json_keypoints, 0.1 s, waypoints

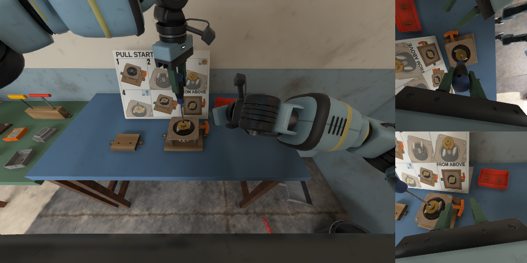R 563 -72 156, 74 28 -62, 35 -94 0, 40. L 571 56 255, 0 0 -100, -90 44 -1, 33. Base. Head 0 50. Camera 203 0 473, 64 0 -76, 0 -100 0
{"right": {"points": [474.5, -104.6, 230.0, 552.2, -43.4, 155.7, 573.4, -99.7, 155.8]}, "left": {"points": [570.6, 56.2, 375.0, 547.4, 67.3, 254.9, 595.0, 44.0, 255.2]}, "base": [0.0, 0.0, 0.000], "head": [-0.001, 0.871]}

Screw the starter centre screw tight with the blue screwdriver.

{"right": {"points": [475.5, -105.5, 230.3, 552.5, -43.4, 156.0, 574.3, -99.4, 156.1]}, "left": {"points": [569.9, 58.4, 374.9, 564.4, 79.9, 254.9, 574.3, 37.1, 254.8]}, "base": [0.0, -0.5, 0.000], "head": [0.006, 0.862]}
